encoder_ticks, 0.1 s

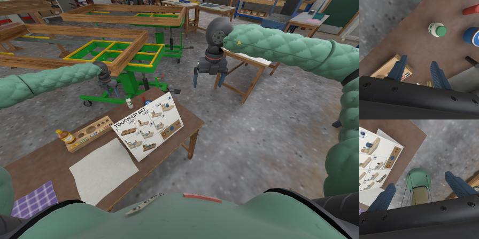R joints 88 50 -80 125 -86 98 -105, 621 -160 1289, 0 0 -100, 0 -100 0, 110. L joints 81 54 -96 82 86 -76 19, 869 457 1041, 0 0 -100, -17 -99 0, 52. Torso joints 887. Base. Head -3 52. Camera 141 -1 1639, 61 -3 -79, -5 -100 0
3052,2613,1139,3470,1066,3161,859,110,2972,2659,954,2980,3029,1183,2269,52,887,0,0,2048,2016,2634

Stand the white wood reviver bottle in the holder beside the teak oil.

3053,2612,1140,3470,1067,3162,860,110,2969,2601,960,2924,3031,1184,2254,52,887,0,0,2048,2017,2634
